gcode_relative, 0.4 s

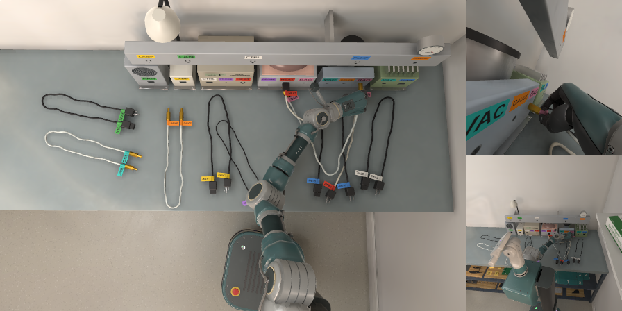R -154 -788 887, -42 -53 -73, -75 -25 62, 0, tips 12 40 123, 15 59 126, 7 45 63, -10 42 56, -22 42 51. Base. Camera 225 -317 2125, 2 -13 -99, -98 -18 0

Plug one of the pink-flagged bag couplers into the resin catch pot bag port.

G91 G1 X-8.4 Y5.7 Z4.5
M100 (base) 0.3 -0.8 0.2
